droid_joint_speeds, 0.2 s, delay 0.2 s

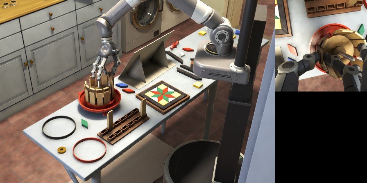R joints -14 47 -13 90 10 65 -83, 623 113 978, -16 23 -96, 63 77 8, 2, tips 0 -14 175, 30 95 177, 0 11 177, -30 95 176. Torso joints 875. Base. Camera -12 1821 2147, 22 -78 -58, -96 -27 1

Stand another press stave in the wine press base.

[0.01, 0.08, 0.01, -0.08, 0.01, 0.00, 0.01, 1.00, 0.000, 0.000, 0.000, 0.000, 0.000, 0.000, 0.000, 0.000, 0.000, 0.000, 0.000, 0.000, 0.000, 0.000, 0.000, 0.00]
